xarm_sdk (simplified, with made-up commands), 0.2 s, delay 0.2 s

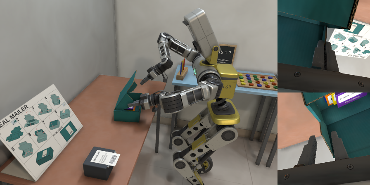R 439 -49 928, 73 1 -68, 11 98 13, 30. L 497 165 878, 96 1 -28, -2 100 -1, 2. Base. Camera 337 1300 1565, 8 -88 -47, -100 -10 0
right.set_servo_cartesian([438.5, -49.0, 928.5, 169.0, 46.2, 165.4])
right.set_gripper_position(230)
left.set_servo_cartesian([497.3, 164.6, 877.7, -178.8, 73.9, -177.9])
left.set_gripper_position(14)
base.move(0.0, 0.0, 0.0)

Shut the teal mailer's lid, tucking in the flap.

right.set_servo_cartesian([428.8, -32.6, 975.7, 161.3, 34.3, 149.1])
left.set_servo_cartesian([497.5, 163.8, 877.4, -180.3, 73.6, -179.7])
left.set_gripper_position(2)
base.move(0.1, -0.1, 0.0)
